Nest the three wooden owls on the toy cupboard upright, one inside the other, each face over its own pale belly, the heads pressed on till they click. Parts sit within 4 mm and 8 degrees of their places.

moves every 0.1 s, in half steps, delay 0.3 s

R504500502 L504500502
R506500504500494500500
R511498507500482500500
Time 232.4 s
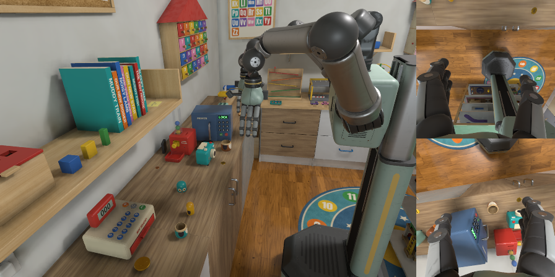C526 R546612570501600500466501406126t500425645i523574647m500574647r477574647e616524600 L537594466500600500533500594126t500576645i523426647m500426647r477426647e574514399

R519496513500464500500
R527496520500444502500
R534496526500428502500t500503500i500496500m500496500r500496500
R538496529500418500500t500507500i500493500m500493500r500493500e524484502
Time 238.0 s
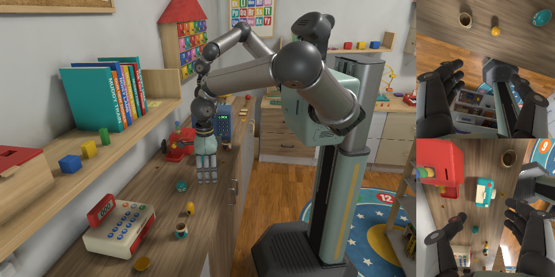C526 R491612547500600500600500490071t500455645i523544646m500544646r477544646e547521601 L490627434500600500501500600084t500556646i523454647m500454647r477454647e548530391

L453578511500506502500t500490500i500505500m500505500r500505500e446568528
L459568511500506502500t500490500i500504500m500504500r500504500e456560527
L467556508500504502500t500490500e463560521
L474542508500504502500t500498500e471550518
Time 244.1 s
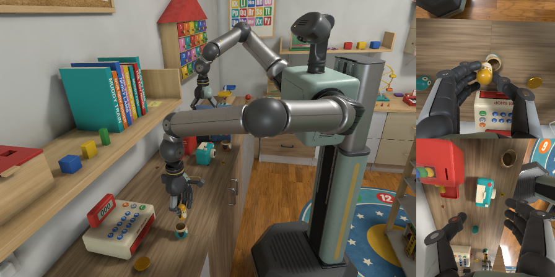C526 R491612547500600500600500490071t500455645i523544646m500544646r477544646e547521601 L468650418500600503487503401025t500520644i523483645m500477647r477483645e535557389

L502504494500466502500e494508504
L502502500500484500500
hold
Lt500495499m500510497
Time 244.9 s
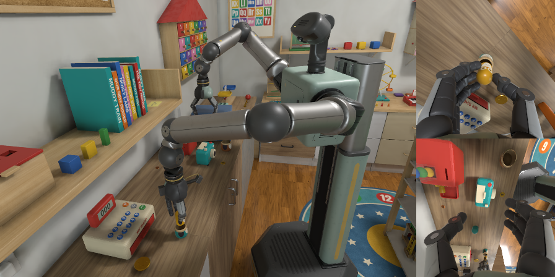C526 R491612547500600500600500490071t500455645i523544646m500544646r477544646e547521601 L467652414499600503539503408025t500520644i523483645m500477647r477483645e536558387

L500524504
L500534504
L500538504
L502536502
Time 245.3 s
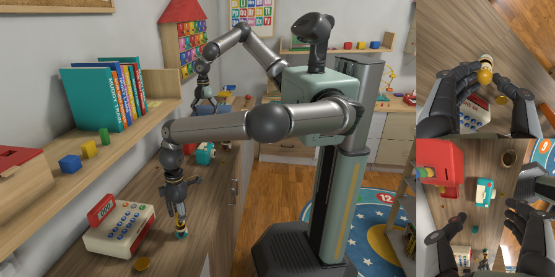C526 R491612547500600500600500490071t500455645i523544646m500544646r477544646e547521601 L467654414499600503539503408025t500521644i523483645m500477647r477483645e536560387

L504528502
L504518502500498500500
hold
L502502504t500496499i500501500m500507498r500501500
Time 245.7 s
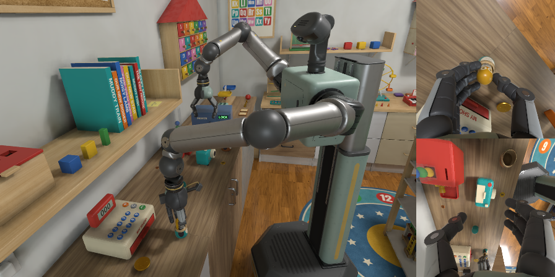C526 R491612547500600500600500490071t500455645i523544646m500544646r477544646e547521601 L467662414499600503539503408025t500521644i523483645m500477647r477483645e534564388

Lt500498500m500502500
L504504502t500501500i500499500m500499500r500499500
hold
Li500498500m500499500r500498500
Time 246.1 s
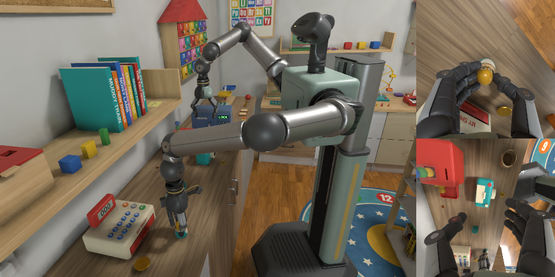C526 R491612548500600500600500490071t500455645i523544646m500544646r477544646e547521601 L467664414499600503540503408026t500521645i523484645m500477647r477484645e534565388

Lt500501500i500498500m500499500r500498500
Lt500503500i500496500m500497500r500496500
Lt500508500i500492501m500493500r500492501
Lt500509500i500492501m500493500r500492501
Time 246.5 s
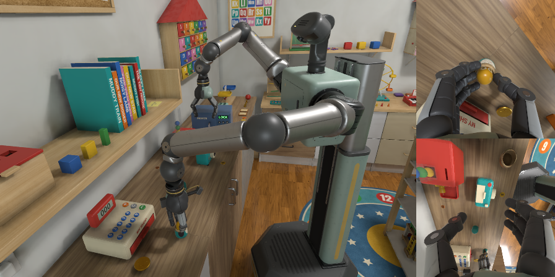C526 R491612547500600500600500490071t500455645i523544646m500544646r477544646e547521601 L467664414499600503540503408028t500522644i523482645m500476647r477482645e534565388

Li500493501r500493501
L502496502t500503500m500501500
L502488502
L502480504500502500500t500502500i500496500m500501500r500496500
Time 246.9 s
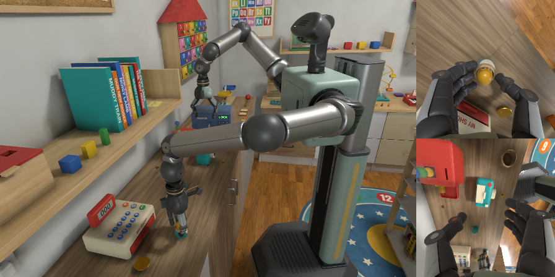C526 R491612547500600500600500490071t500455645i523544646m500544646r477544646e547521601 L467664414499600503540503408043t500530645i523475646m500469647r477475646e534565388

L503466514498506500500t500505500i500493500m500496500r500493500
L502456530498512500500t500508500i500491500m500492500r500491500
L498456558496526502500e481476537
L496466584494540504500e474476552
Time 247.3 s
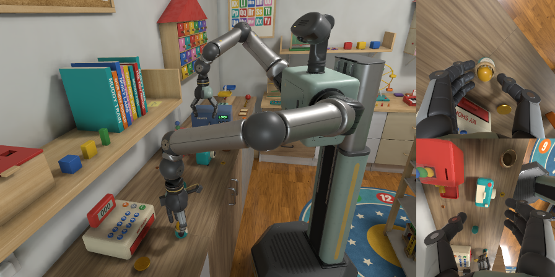C526 R491612547500600500600500490071t500455645i523544646m500544646r477544646e547521601 L467660414499600503538503408044t500532645i523470646m500470647r477470646e534563388

L493478607494550506500e468482562
L492492619495556508500e465492571
L491500625495560508500e465496577
L493506623497558508500e467504576
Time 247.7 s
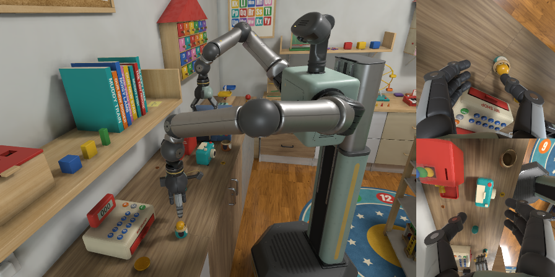C526 R491612548500600500600500490071t500455645i523544646m500544646r477544646e547522601 L465653431496600500512500401057t500538645i523464646m500463647r477464646e530557397

L493510623499558510500e471508574
L492516621499558510500e475512574
L494518613501554510500e479514570
L495520597501546508500e484516561
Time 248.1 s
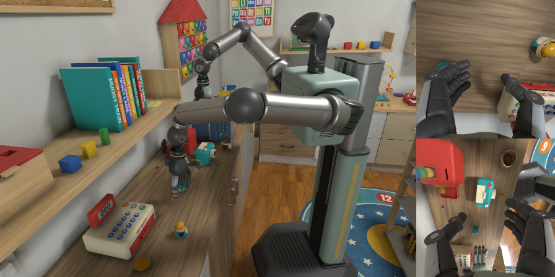C526 R491612548500600500600500490071t500455645i523544646m500544646r477544646e547521601 L463654458489599500468497405057t500538645i523464646m500463647r477464646e524555413

L497518570500534506500
L499514544502522504500
L499506520502510504500
hold
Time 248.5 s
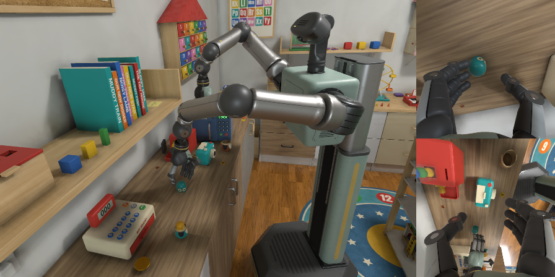C526 R491612548500600500600500490071t500455645i523544646m500544646r477544646e547521600 L461657477485599504439494421057t500538645i523464646m500463647r477464646e521556424

L502498502500500500500
hold
hold
L502506502t500498500i500502500m500502500r500502500
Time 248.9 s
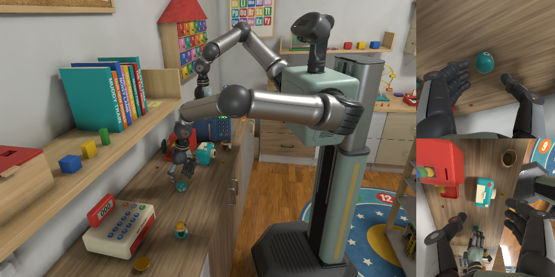C526 R491612547500600500600500490071t500455645i523544646m500544646r477544646e547521600 L461659481483598506434493425057t500538645i523464646m500463647r477464646e520557427

L502512502i500501500m500501500r500501500
L502520502t500493500i500504500m500504500r500504500
L500526502t500499500i500501500m500501500r500501500
L502530502t500494500i500503500m500504500r500503500
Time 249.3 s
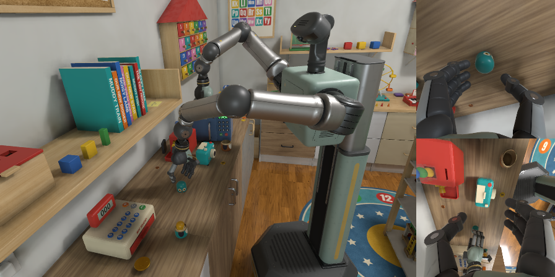C526 R491612547500600500600500490071t500455645i523544646m500544646r477544646e547521600 L461660481484598506434494425056t500537645i523464646m500464647r477464646e520558428

L502528502t500499500i500501500m500502500r500501500
L502522502t500496500i500505500m500505500r500505500
L502514502t500493500i500508500m500507500r500508500
L502508502t500490500i500510500m500510500r500510500
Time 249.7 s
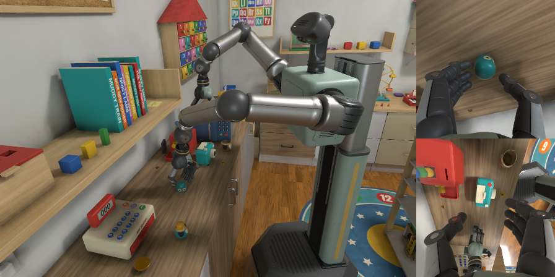C526 R491612547500600500600500490071t500455645i523544646m500544646r477544646e547521600 L460665481484599506434494425050t500534645i523466646m500466647r477466646e520561428

L502504502t500489500i500511500m500511500r500511500
L504502502t500493498i500502499m500504499r500502499
Lt500483494i500505498m500511497r500505498
Lt500472487i500510496m500517494r500509496
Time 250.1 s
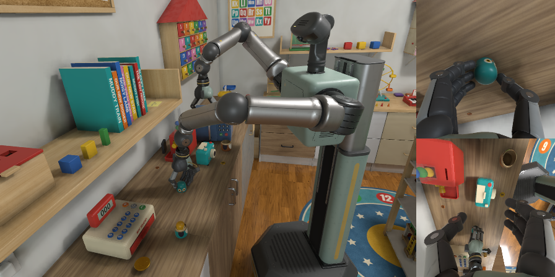C526 R491612547500600500600500490071t500455645i523544646m500544646r477544646e547521600 L460668481484598506434494425038t500528645i523476647m500472647r477476647e519563429

Li500511496m500519494r500510497
Lt500472488i500515496m500523493r500510497
Lt500474490m500525493
Li500516495m500526492
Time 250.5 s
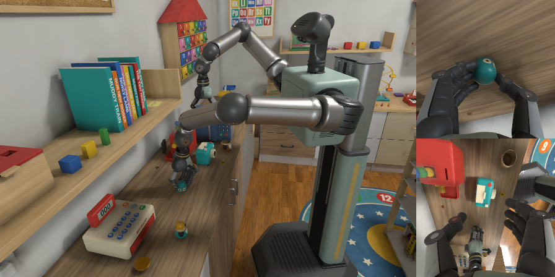C526 R491612547500600500600500490071t500455645i523544646m500544646r477544646e547521600 L460668481484598506434494425036t500524643i523476646m500470647r477484643e519563429

Lt500475490r500502500
L504502502
L504496502
L504484496500496500500
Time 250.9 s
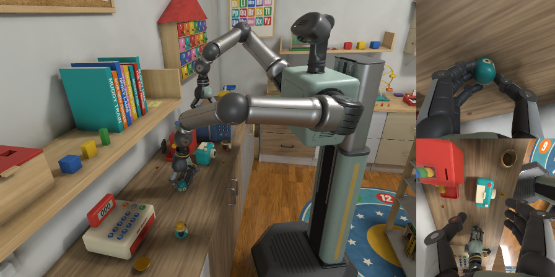C526 R491612547500600500600500490071t500455645i523544646m500544646r477544646e547521600 L460668481484598506434494425036t500523643i523476646m500470647r477489642e519563429

L505468480500486500500t500477491i500515496m500525493r500500499
L507458459500472498500t500483494i500511497m500521494r500497501
L511456431500454498500
L512458409502440496500e516484439
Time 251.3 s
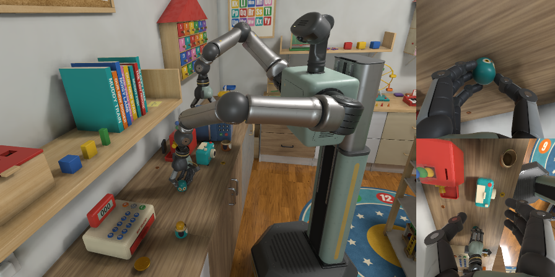C526 R491612548500600500600500490071t500455645i523544646m500544646r477544646e547521600 L460665479484598505438494422036t500523643i523476646m500470647r477488643e520561426

L511464393502432496500e519488434
L512470391502430496500t500483494m500521495e521496434
L514470389504426496500
L512472389504426496500
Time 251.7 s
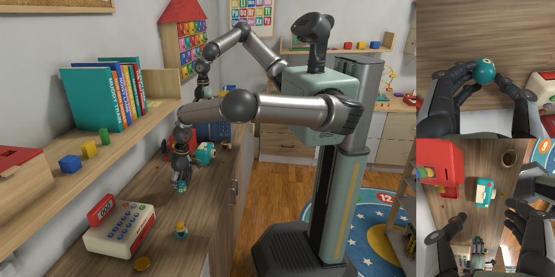C526 R491612547500600500600500490071t500455645i523544646m500544646r477544646e547521600 L462657463485599501468496405036t500524644i523476646m500470647r477486644e522558417

L512480389504428496500
L512486391504428498500e527500450
L513500399504434498500e523496462
L512508411502440498500e518508469
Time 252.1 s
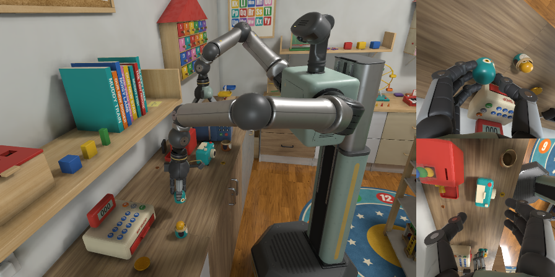C526 R491612547500600500600500490071t500455645i523544646m500544646r477544646e547521601 L464650435489599496530499404036t500524644i523476646m500470647r477486644e530557397

L509512435502456500500e510516477
L505510462500474500500e503518488
L505506484500488500500e496518498
Le494510504
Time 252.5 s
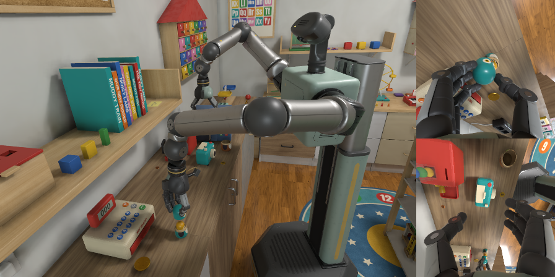C526 R491612547500600500600500490071t500455645i523544646m500544646r477544646e547521601 L466651417492600495565501424036t500524644i523476646m500470647r477486644e535556390

hold
hold
L504506502
L504516502500498500500
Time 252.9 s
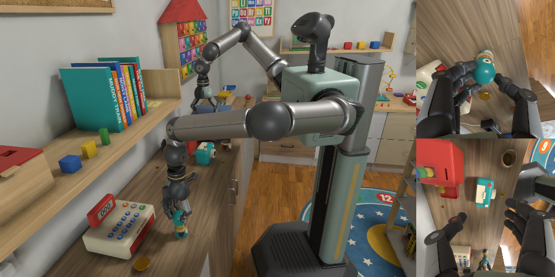C526 R491612548500600500600500490071t500455645i523544646m500544646r477544646e547521601 L467652413493600495571501430036t500524644i523476646m500470647r477486644e536557387

L504526502
L502530502
L502528502
L504524502
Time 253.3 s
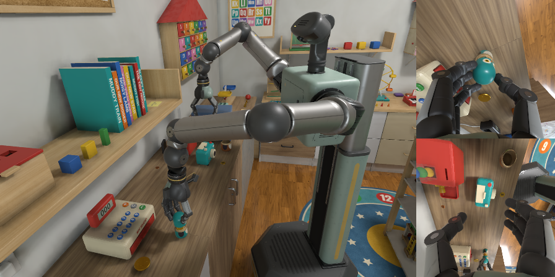C526 R491612547500600500600500490071t500455645i523544646m500544646r477544646e547521601 L467655413493600495572501430036t500524644i523476646m500470647r477486644e536558387

L504522502t500482494m500522494r500501500
L504526502t500479493i500513497m500524493r500502499
L502528502t500476491i500514496m500525492r500504499
L502526500t500473488m500522494r500504498
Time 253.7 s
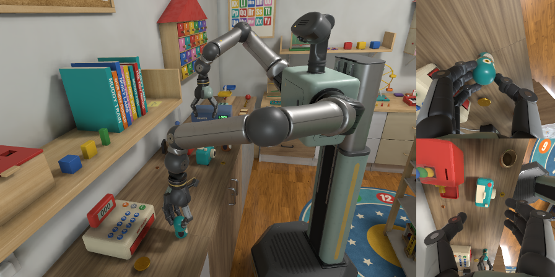C526 R492612548500600500600500490071t500455645i523544646m500544646r477544646e547521601 L467659413492600495572502430036t500524644i523476646m500470647r477486644e535561387

Li500515496
hold
L502516500
L502508500
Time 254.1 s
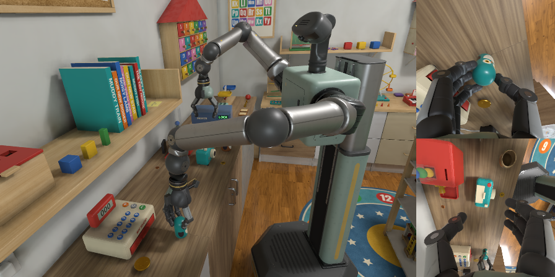C526 R492612548500600500600500490071t500455645i523544646m500544646r477544646e546521600 L467660413492600495572502430036t500523643i523476646m500469647r477488643e535562387

L502492500
L502478502
L504472502t500477490i500515495m500522494r500500501
L506472504t500483494i500512496m500520495r500497501
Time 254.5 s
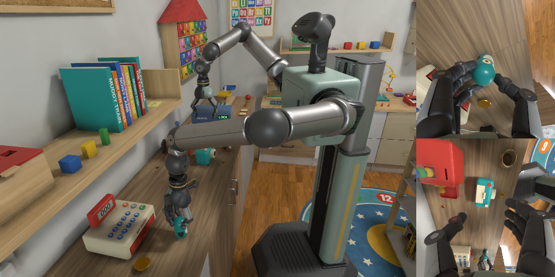C526 R491612547500600500600500490071t500455645i523544646m500544646r477544646e546522600 L467660413493600495572501430036t500522643i523475647m500468647r477489643e535562387

L504484504
hold
Lt500483494m500519496r500499500
L502500502
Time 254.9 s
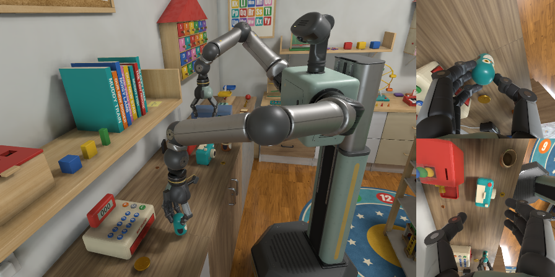C526 R491612547500600500600500490071t500455645i523544646m500544646r477544646e547521601 L467655413493600495572502430036t500522643i523475647m500468647r477488643e536560386

hold
hold
L507488510
L513476519
L525458536e502478506
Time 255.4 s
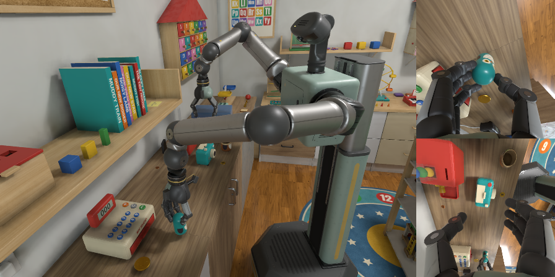C526 R491612547500600500600500490071t500455645i523544646m500544646r477544646e547521601 L467655413493600495572501430037t500523643i523475646m500468647r477486643e536559387

L536442556i500511497r500501500e505458512
L547432575t500481493e505446520
L554428586500500500500t500478491i500513496m500521495r500503499e506436528
L559430592t500475489i500515495m500523494r500504498e506440530
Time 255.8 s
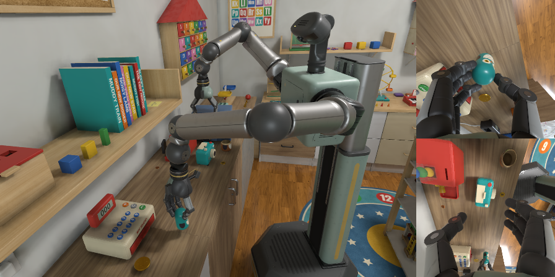C526 R491612547500600500600500490071t500455645i523544646m500544646r477544646e547521601 L470649418493600495572502430037t500523644i523475646m500468647r477486643e538553387

L561438594500500500500t500474488i500516495r500505498e507440538
L558448590t500474488i500517495m500525493e503452538
L550456579502500500500e500468532
L536470560e500474526
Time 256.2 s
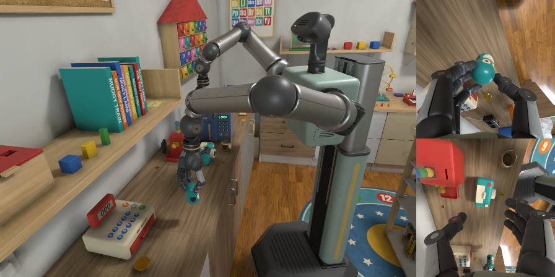C526 R491612548500600500600500490071t500455645i523544646m500544646r477544646e547521601 L480635434492600495572502430036t500522643i523475646m500468647r477487643e539542391

L525484538e502476524
L513492519r500501500e501488514
hold
hold
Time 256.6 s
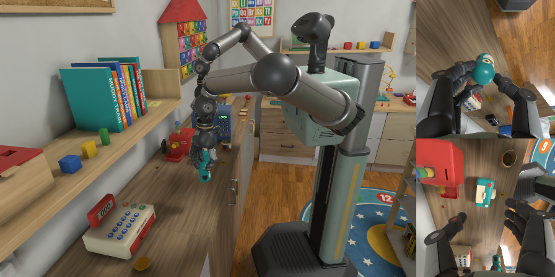C526 R491612548500600500600500490071t500455645i523544646m500544646r477544646e547521600 L491625452491600496571503430036t500522643i523475646m500468647r477490642e541530400

L502500502t500476490i500516495m500524494r500500501
Lt500482493i500513496m500521495r500497501
Lt500482494i500512497 B500499499
B499493491
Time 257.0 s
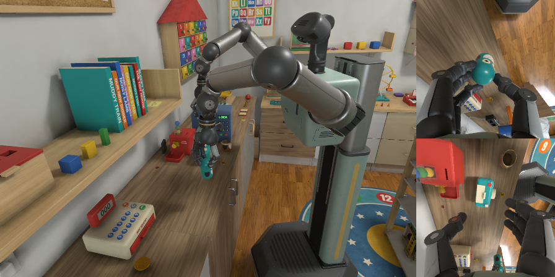C526 R491612547500600500600500490071t500455645i523544646m500544646r477544646e547521600 L492625453492600496571503430036t500522643i523475647m500468647r477489642e542530400

B497481477
B494468462
B492456448
B490448438
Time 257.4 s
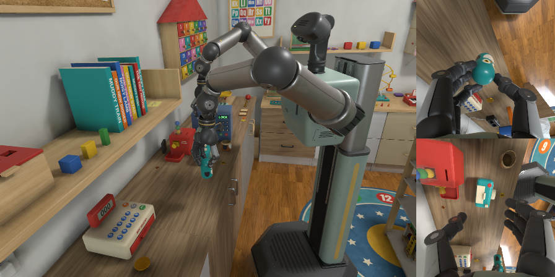C526 R492612549500600500599500489071t500455645i523544646m500544646r477544646e548521602 L491625454492600497571504429036t500522644i523475647m500468648r477488643e541530402

B488443432
B488443432
B488446435
B489451442
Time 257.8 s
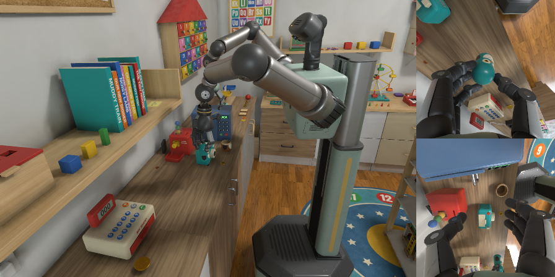C526 R506612593500600499596500472071t500455645i523544646m500544646r477544646e575522639 L489625499491600498557503418036t500522644i523475647m500468648r477487643e527530444

B492461452
B495473465
B497486481
hold
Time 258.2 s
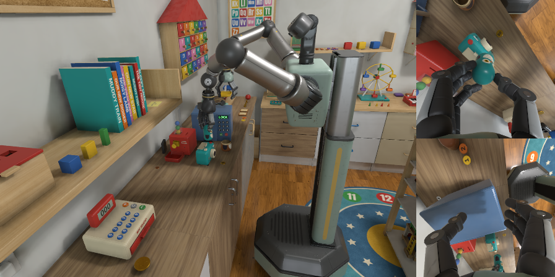C526 R530612636500600499589500455071t500455645i523544646m500544646r477544646e604521665 L496625547491600499541503409036t500522644i523475647m500468648r477487643e523529480

hold
hold
hold
hold
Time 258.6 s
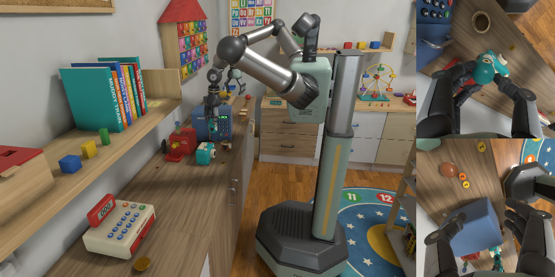C526 R538612645500600499587500450071t500455645i523544646m500544646r477544646e610521669 L499625558490600499536503407036t500522644i523475647m500468648r477487643e523530487

hold
hold
hold
hold
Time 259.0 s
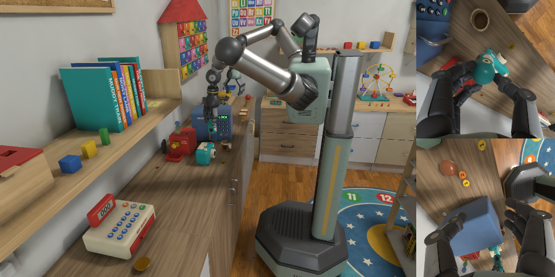C526 R537612644500600500587500450071t500455645i523544646m500544646r477544646e610521669 L499625558491600500536503407036t500522644i523475647m500468648r477487643e523530487

hold
hold
L504502500
L512508505
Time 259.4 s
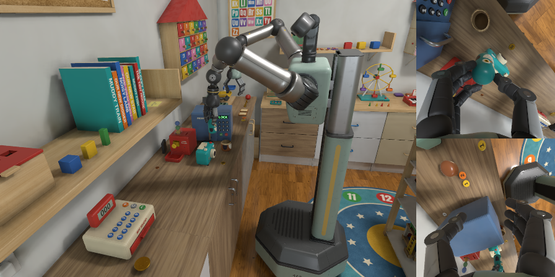C526 R537612644500600500587500450071t500455645i523544646m500544646r477544646e610521669 L499625558491600500536503407036t500522644i523475647m500468648r477487643e523530487

L525520514
L546538529
L561554540500502500500
L565564544
L561564540e483534569
